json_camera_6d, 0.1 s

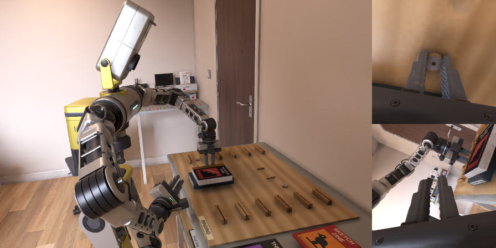R -27 202 967, 36 -45 82, 61 77 15, 13. L 119 204 1360, 5 96 28, 98 -11 18, 20. Base. Camera 604, -5 -96 -27
{"right": {"position": [-0.027, 0.202, 0.967], "rotation": [0.704, -0.448, -0.551, 0.614, 0.774, 0.154], "gripper": 0.013}, "left": {"position": [0.119, 0.204, 1.360], "rotation": [-0.204, -0.259, 0.944, 0.977, -0.108, 0.182], "gripper": 0.020}, "base": [0.000, 0.000, 0.000]}

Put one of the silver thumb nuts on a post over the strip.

{"right": {"position": [-0.027, 0.202, 0.966], "rotation": [0.704, -0.448, -0.551, 0.614, 0.774, 0.154], "gripper": 0.013}, "left": {"position": [0.122, 0.181, 1.342], "rotation": [-0.264, -0.252, 0.931, 0.963, -0.124, 0.239], "gripper": 0.000}, "base": [0.000, 0.000, 0.000]}
